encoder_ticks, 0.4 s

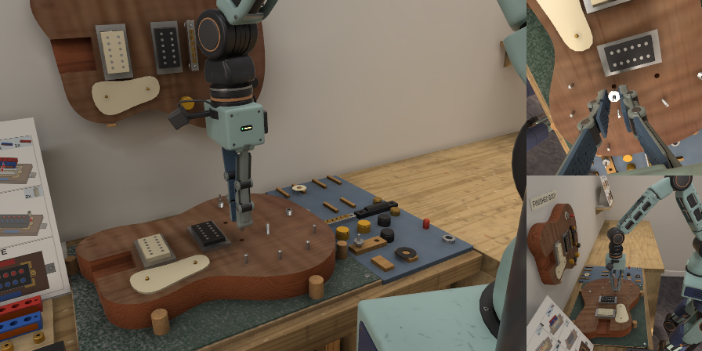R joints -21 28 15 109 -10 45 -68, 421 250 108, 0 0 -100, 95 32 0, 16. Torso joints 392. Base. Camera -209 281 412, 93 -11 -36, -13 -99 -5
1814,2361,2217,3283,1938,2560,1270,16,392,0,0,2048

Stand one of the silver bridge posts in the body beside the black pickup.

1807,2375,2212,3286,1930,2542,1282,11,392,0,0,2048
